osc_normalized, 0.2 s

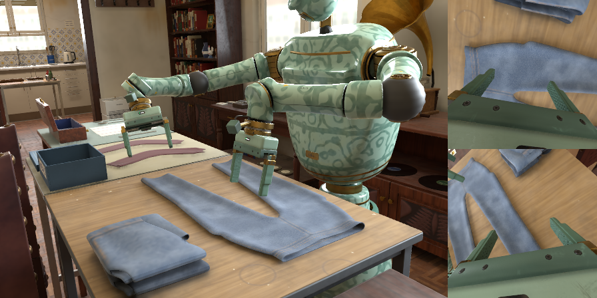R 653 -161 145, 10 59 -80, 93 -33 -14, 110. L 545 187 110, 25 2 -97, 0 -100 -2, 110. Base. Camera 1045 917 443, -50 -83 -27, -85 52 -4

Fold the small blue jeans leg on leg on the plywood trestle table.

[-0.131, -0.240, -0.136, -0.463, -0.022, 0.289, -1.00, 0.000, 0.000, 0.000, 0.000, 0.000, 0.000, -1.00, 0.000, 0.000, 0.000]
